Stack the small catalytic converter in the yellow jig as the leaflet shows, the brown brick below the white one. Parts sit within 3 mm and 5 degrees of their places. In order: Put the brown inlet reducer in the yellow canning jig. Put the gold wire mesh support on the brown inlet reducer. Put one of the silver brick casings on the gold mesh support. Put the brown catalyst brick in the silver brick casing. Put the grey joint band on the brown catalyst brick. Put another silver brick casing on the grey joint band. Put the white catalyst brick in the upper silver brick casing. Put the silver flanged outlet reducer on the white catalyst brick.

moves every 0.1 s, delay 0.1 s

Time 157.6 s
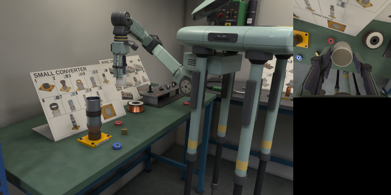C517 R471554522501600500534500594049e507524599

R483495448500491501500e467505452
R483495448499490501500e469509450
R482495448499490501500
R482494449500491501500
R483494449499491501500
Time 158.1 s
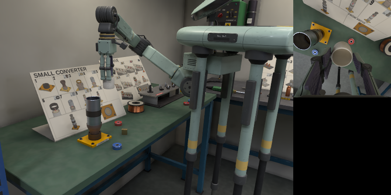C517 R460551494501600501517499599049e492525571

R483496450499491501500
R483498451499491501500
R486500460499492502500
R490502472499494502500
R494502487
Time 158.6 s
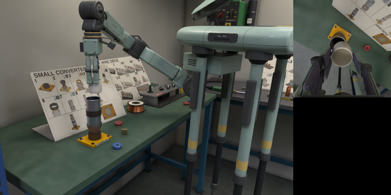C517 R452550472500600500502500600049e488526546

hold
hold
hold
R499507500
R499513500
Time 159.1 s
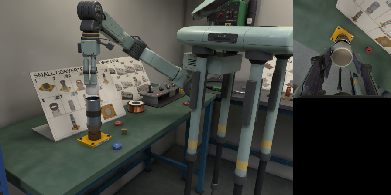C517 R451551471499600500502500600049e488527546

R500516501
R500514501500500499500
R500516500
R500519500
R500520500
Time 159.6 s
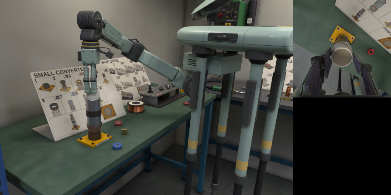C517 R451561471500600500502500600049e485531549

R500518500
R500511501
hold
hold
hold
R500500500500500500514
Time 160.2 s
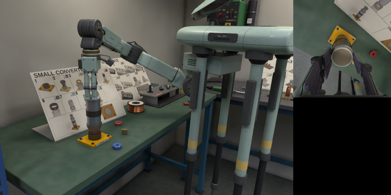C517 R451566472500600500502500600049e484533551

hold
hold
hold
hold
hold
